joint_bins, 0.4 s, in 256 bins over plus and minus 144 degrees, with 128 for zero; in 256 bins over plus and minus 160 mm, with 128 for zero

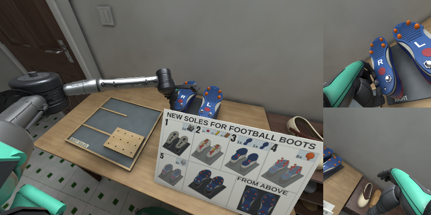R joints -2 128 37 88 117 -77 21, 480 -335 551, 0 0 -100, 100 0 0, 96, tips 15 -12 123, 21 106 124, 4 106 125, -13 107 122, -28 104 102. L joints 82 46 -88 103 44 -69 71, 562 140 133, 0 -1 -100, -100 -9 0, 14, tips 18 -26 107, 17 -68 107, 7 -43 74, -10 -40 65, -22 -40 57. Torso joints 260. Base. Head 20 39. Camera 127 30 556, 66 27 -70, 34 -94 -4

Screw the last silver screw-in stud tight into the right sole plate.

128 128 128 128 128 128 128 255 128 128 128 128 128 128 128 128 128 128 128 128 128 128 128 127 117 130 120 127 106 155 21 128 124 127 129 131 128 128 128 128 128 128 128 129 129 129 127 128 128 128 128 128
